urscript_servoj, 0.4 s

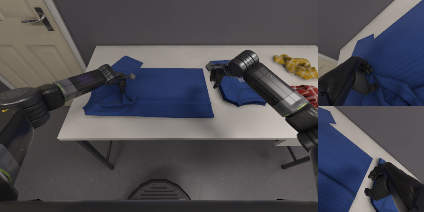R joints 49 43 -49 90 40 -68 36, 572 -270 953, 0 0 -100, 100 0 0, 31, tips 14 24 125, 21 70 126, 4 70 126, -12 71 122, -28 73 109. L joints 66 28 -90 60 47 -42 52, 635 204 844, 0 0 -100, -100 -1 0, 36, tips 15 -21 125, 21 -72 125, 4 -72 125, -12 -72 122, -28 -74 109. Torso joints 387. Base. Head 0 54. Camera 66 -1 1469, 58 0 -82, 0 -100 0
servoj([0.8476, 0.7535, -0.8509, 1.5688, 0.6929, -1.1867, 0.6311]) # right
rq_move(172) # right
set_thumb([0.014, 0.024, 0.125]) # right
set_index([0.021, 0.070, 0.126]) # right
set_middle([0.004, 0.070, 0.126]) # right
set_ring([-0.012, 0.071, 0.122]) # right
set_little([-0.028, 0.073, 0.109]) # right
servoj([1.1575, 0.4908, -1.5686, 1.0409, 0.8187, -0.7394, 0.9034]) # left
rq_move(160) # left
set_thumb([0.015, -0.021, 0.125]) # left
set_index([0.021, -0.072, 0.125]) # left
set_middle([0.004, -0.072, 0.125]) # left
set_ring([-0.012, -0.072, 0.122]) # left
set_little([-0.028, -0.074, 0.109]) # left
set_torso([0.387])
set_base([0.000, 0.000, 0.0000])
set_head([-0.0013, 0.9501])

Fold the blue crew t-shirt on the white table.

rq_move(173) # right
set_thumb([0.015, 0.024, 0.125]) # right
set_little([-0.028, 0.072, 0.109]) # right
servoj([1.1566, 0.4909, -1.5684, 1.0410, 0.8167, -0.7388, 0.9054]) # left
rq_move(181) # left
set_thumb([0.015, -0.026, 0.125]) # left
set_index([0.021, -0.069, 0.125]) # left
set_middle([0.004, -0.069, 0.125]) # left
set_ring([-0.012, -0.069, 0.122]) # left
set_little([-0.028, -0.071, 0.109]) # left
set_base([0.000, 0.000, -0.0001])
